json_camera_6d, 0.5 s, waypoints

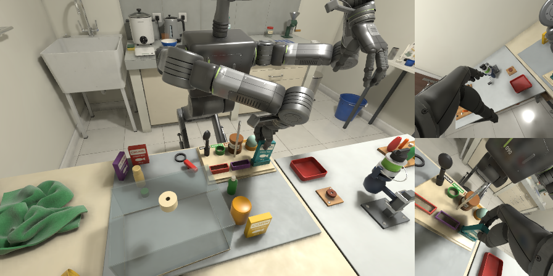R 190 21 667, 11 78 61, -27 -57 78, 11, tips 15 34 124, 23 60 125, 6 60 125, -10 42 56, -22 42 51. L 439 -192 601, -3 77 64, -31 -61 73, 96, tips 15 12 123, 21 -106 124, 4 -106 125, -13 -107 122, -28 -104 102. Base. Camera 550, 2 -77 -64
{"right": {"position": [0.190, 0.021, 0.667], "rotation": [-0.958, 0.248, -0.146, -0.266, -0.568, 0.779], "gripper": 0.011, "thumb": [0.015, 0.034, 0.124], "index": [0.023, 0.060, 0.125], "middle": [0.006, 0.060, 0.125], "ring": [-0.010, 0.042, 0.056], "little": [-0.022, 0.042, 0.051]}, "left": {"position": [0.439, -0.192, 0.601], "rotation": [-0.952, 0.175, -0.252, -0.306, -0.612, 0.729], "gripper": 0.096, "thumb": [0.015, 0.012, 0.123], "index": [0.021, -0.106, 0.124], "middle": [0.004, -0.106, 0.125], "ring": [-0.013, -0.107, 0.122], "little": [-0.028, -0.104, 0.102]}, "base": [0.000, 0.000, 0.000]}

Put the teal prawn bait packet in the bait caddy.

{"right": {"position": [0.183, 0.033, 0.667], "rotation": [-0.946, 0.313, -0.078, -0.265, -0.615, 0.743], "gripper": 0.000, "thumb": [0.016, 0.049, 0.119], "index": [0.023, 0.052, 0.122], "middle": [0.006, 0.052, 0.121], "ring": [-0.011, 0.042, 0.057], "little": [-0.021, 0.042, 0.051]}, "left": {"position": [0.439, -0.192, 0.601], "rotation": [-0.952, 0.176, -0.252, -0.306, -0.612, 0.729], "gripper": 0.096, "thumb": [0.015, 0.012, 0.123], "index": [0.021, -0.106, 0.124], "middle": [0.004, -0.106, 0.125], "ring": [-0.013, -0.107, 0.122], "little": [-0.028, -0.104, 0.102]}, "base": [0.000, 0.000, 0.000]}
